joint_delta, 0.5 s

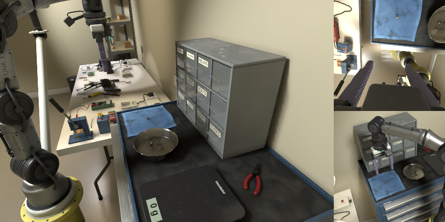R joints -43 2 2 79 0 97 43, 239 226 253, 0 0 -100, 0 -100 0, 67. Camera 248 -502 435, 25 84 -49, 95 -31 -5

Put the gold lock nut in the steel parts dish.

R588537559546497358413475
